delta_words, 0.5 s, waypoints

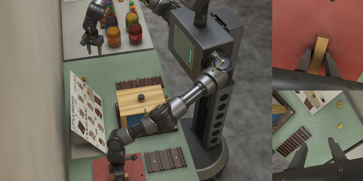R -273 1295 1503, 0 100 0, -96 0 29, 50. L -130 1565 865, 0 100 0, 16 0 -99, 30. Base. Camera 2382, -2 73 68, 100 3 0

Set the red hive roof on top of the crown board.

R right 0 L right 1 up 17 away 2 tipaway 0 close 30
